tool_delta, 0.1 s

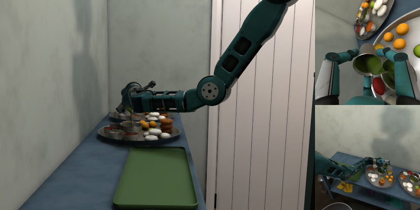R -116 212 1350, -22 49 84, 12 87 -47, 48, tips 0 -32 152, 29 17 152, -27 16 152. Base. Camera 323, 0 15 99, 100 -1 0

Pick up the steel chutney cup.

R501500499505500500485t500515495i480488492m520488492 B500500500
